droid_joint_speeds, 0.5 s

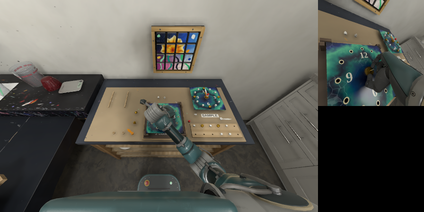R joints 18 8 -42 109 -21 -111 75, 470 -41 858, 2 1 -100, 74 -68 1, 11, tips 16 28 107, 18 64 109, 6 45 63, -10 43 56, -22 42 51. Torso joints 742. Base. Head 0 54. Camera 125 -3 1454, 59 0 -81, 0 -100 0

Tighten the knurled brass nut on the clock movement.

[-0.13, -0.36, 0.28, -0.17, -0.48, -0.05, 0.00, 1.00, 0.000, 0.000, 0.000, 0.000, 0.000, 0.000, 0.000, 0.000, 0.000, 0.000, 0.000, 0.000, 0.000, 0.000, 0.000, 0.002, 0.000, 0.000, 0.000, 0.00, 0.00]
